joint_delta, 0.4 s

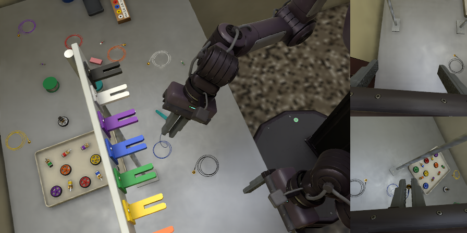R joints 2 6 -5 121 -35 -82 -13, 531 -158 252, 63 5 -77, 65 -57 50, 9. L joints -2 -4 -6 127 -67 -95 -122, 456 107 236, 54 -4 -84, -20 -98 -8, 110. Torso joints 804. Camera 618 131 1020, -14 -37 -92, -87 49 -7

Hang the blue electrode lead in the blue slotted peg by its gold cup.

R549563427586596483635498
